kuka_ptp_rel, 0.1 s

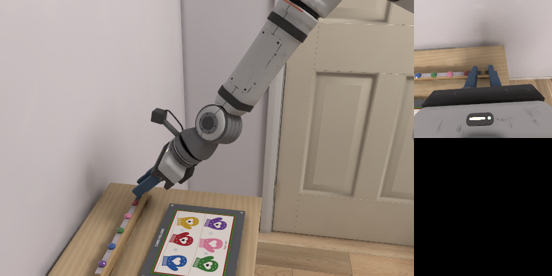R joints -10 58 88 53 -17 142, 810 76 51, 72 -12 -69, -17 -99 0, 24. Torso joints 536. Camera 683 790 548, -1 -88 -48, -100 2 -1

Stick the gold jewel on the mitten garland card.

PTP_REL {A1 0.07, A2 -0.19, A3 -0.03, A4 1.44, A5 0.31, A6 -1.58}
GRIP(0.3)
